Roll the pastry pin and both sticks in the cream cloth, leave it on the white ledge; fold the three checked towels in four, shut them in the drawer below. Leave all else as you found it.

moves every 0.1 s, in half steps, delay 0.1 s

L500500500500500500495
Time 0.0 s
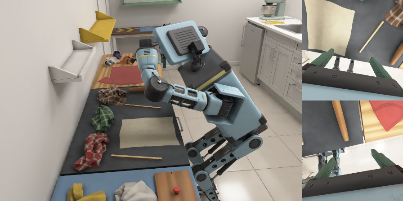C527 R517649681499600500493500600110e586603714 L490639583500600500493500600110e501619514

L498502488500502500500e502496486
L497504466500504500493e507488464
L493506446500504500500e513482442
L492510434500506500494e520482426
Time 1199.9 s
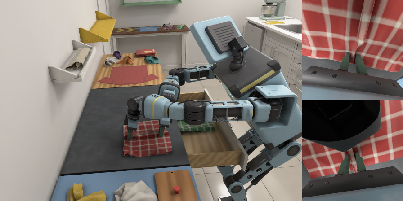C527 R506695527482598497493502600020e534641603 L463694525476597498506500400019e543637487

R498512500502500500495 L500512498500500500495
hold
R500510502
R500510502500500498497 L500514500
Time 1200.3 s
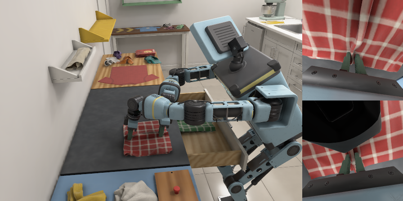C527 R506695527482598497493501600015e534641603 L463694525475597499506500400014e543636487

R498510500500500498495 L500514500500500498495
hold
R500510500 L500512500
hold
R498512500500500500495 L500512500498500500497
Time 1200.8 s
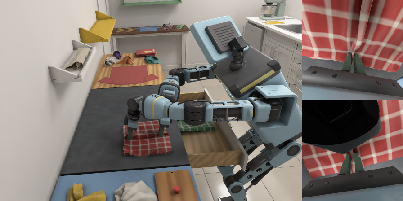C527 R506695527482598497493501600012e534641603 L463694525476597499506500400009e543636487

L500514500498500500505
R500512500
R500510500 L498512500
R500510500500500500495 L498512500500500498495
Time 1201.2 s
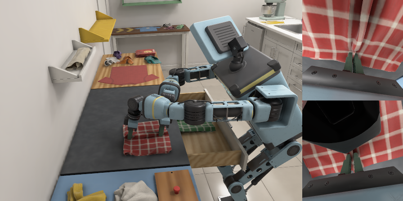C527 R506694527482598497493502600008e534641603 L463694525476597498507499400005e543636487

hold
R500512500
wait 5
R500504500502500498500 L500506500
R500494500502500496500 L500498498
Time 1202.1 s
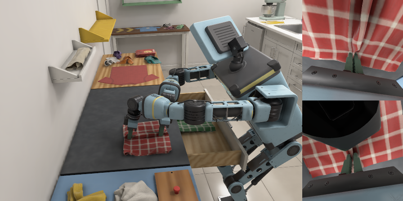C527 R506694527482598497493501600008e534641603 L463694525476597498507499400003e543636487

R502482500 L500486498502500500500
R502472502502502498500 L500472500
R504466500 L502464500
R504460498 L504462498
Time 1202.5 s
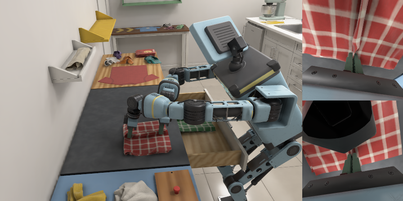C527 R506690527484599499493500600003e534638602 L463690525476597499507500400003e543634486

R506454498 L506456496
R510452496 L508450496
R510456496e502470496 L508454498
R508466496 L506464498
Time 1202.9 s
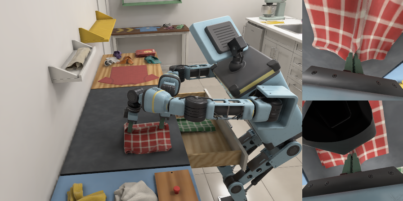C527 R507680527484599499493500600003e534633601 L464680524476597499507500400003e544628484

R504480498 L502482498
L500496498
hold
hold
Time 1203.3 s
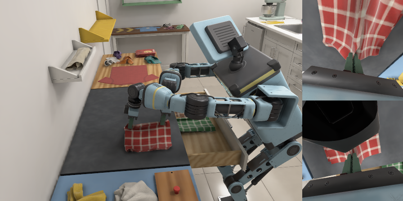C527 R508676527484599499493500600003e534631601 L465676524476597499507500400003e544626483

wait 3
R500492498 L502494500
R502484498 L502486498
R506478496 L504478496500498500500
R506474494 L506474496
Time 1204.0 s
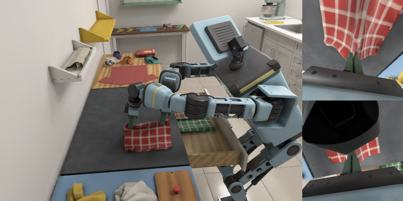C527 R508674526484599499493500600003e535630600 L465674523476597498507500400003e544625482

R506474494 L506472496
R506476496 L506474496
R504478498 L506478498
R504484498500500502500 L504484498
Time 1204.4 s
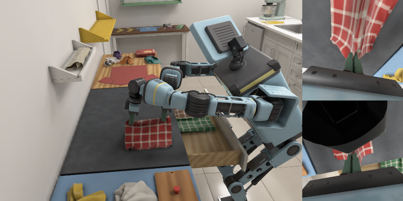C527 R510668525483599499493500600003e535627599 L467668522476597498507500400003e545622481

R502492498
hold
hold
hold
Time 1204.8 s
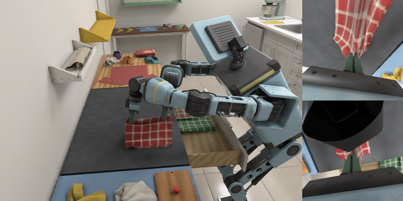C527 R510667525483598499493500600003e535626599 L467667522476597498507500400003e545621481

hold
R504492498 L502490498
R506480496 L506480496
R510470494 L508470494
R512466492 L510466492
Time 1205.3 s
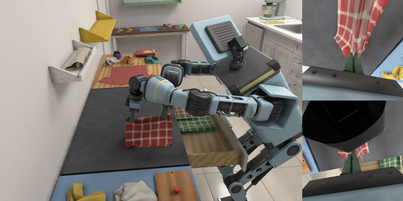C527 R511663524483598499493500600003e536625598 L468663521476597498507500400003e546619479

R512462490 L512462490
R514460490e508470486 L512460490
R512460492e510460490 L510462490
R510466492e512458492 L510464492
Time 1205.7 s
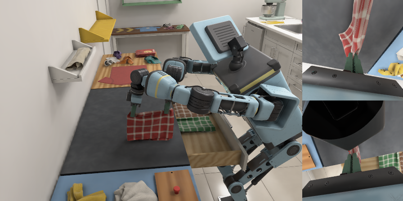C527 R514654522482598499493500600003e538618596 L471654519476597498507500400003e547615477

R508474494e510468494 L508472494
R508480494500500498500e506486492 L506480496500502502500
R504490498e502496496 L502490498
hold
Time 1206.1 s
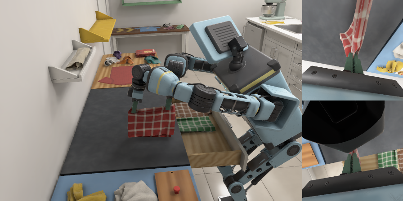C527 R515650521483599499493500600003e539614594 L472650518475597498506500400003e548613475

hold
R500500500
L500500500
hold
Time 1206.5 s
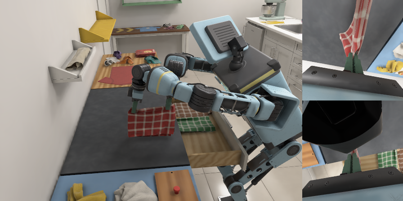C527 R515650521483599499493500600003e539614594 L472650518475597498507500400003e548613475

hold
hold
hold
hold
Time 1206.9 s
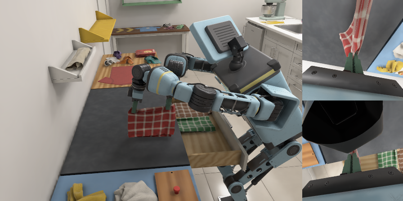C527 R515650521483599499493500600003e539614594 L472650518475597498507500400003e548613475

hold
hold
hold
hold
hold
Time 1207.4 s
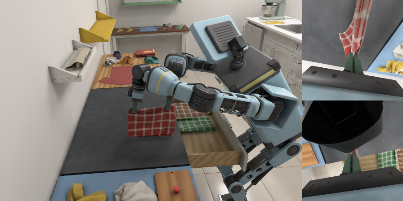C527 R515650521483599499493500600003e539614594 L472650518475597498507500400003e548613475

hold
hold
B499500500
B492500500
B479501500
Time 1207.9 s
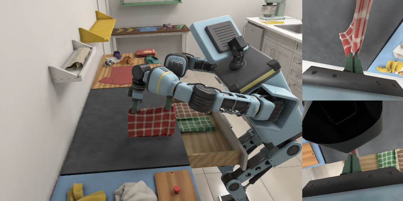C527 R516650521484599499493500600003e540614595 L473650518476597498507500400003e549613475

B465501500
B453501500
B445500500
B441500499
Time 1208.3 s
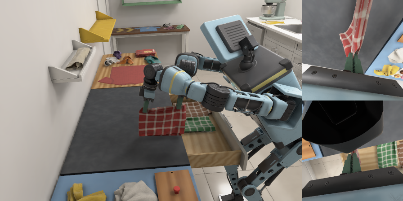C527 R539650523483599499493500600003e560614596 L496650520475597498507500400003e568613477

B441501499
B445501500
B451501500
B461501500
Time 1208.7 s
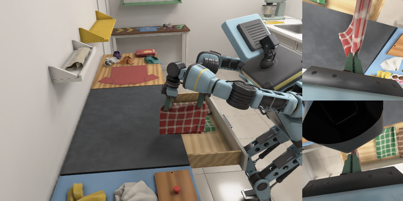C527 R561650524483599499493500600003e584614598 L518650521475597498506500400003e593613478

B473500500
B487500500
hold
hold
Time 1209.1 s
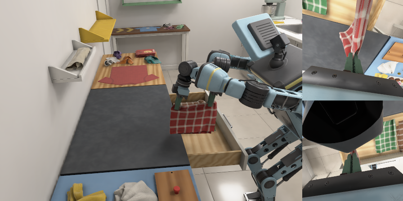C527 R568650525483599499493500600003e592614598 L525650522475597498506500400003e601613479

hold
hold
hold
hold
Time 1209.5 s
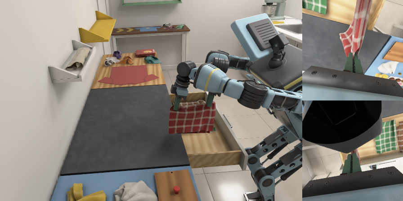C527 R568650525483599499493500600003e592614598 L525650522475597498506500400003e600613479

hold
L500500500
hold
hold
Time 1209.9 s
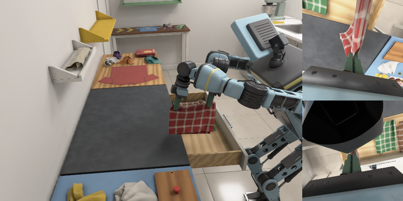C527 R568650525483599499493500600003e592614598 L525650522475597498506500400003e600613479

hold
hold
hold
hold
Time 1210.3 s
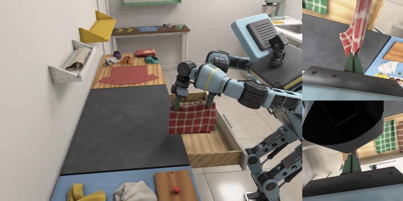C527 R568650525483599499493500600003e592614598 L525650522475597498506500400003e600613479

hold
hold
hold
hold
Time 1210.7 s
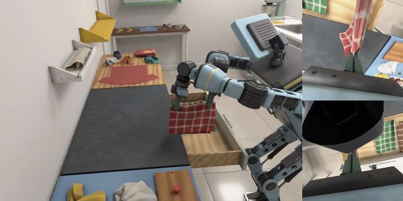C527 R568650525483599499493500600003e592614598 L525650522475597498506500400003e600613479

hold
hold
hold
hold
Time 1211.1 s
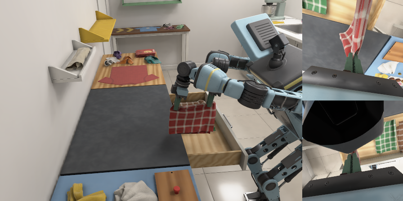C527 R568650525483599499493500600003e592614598 L525650522475597498506500400003e600613479

R522500499500500498500 L522500499
R544502497 L546502497500500498500
R560502495500500498500e504480506 L562502496500500496500
R568504494500500496500e506476504 L570504496
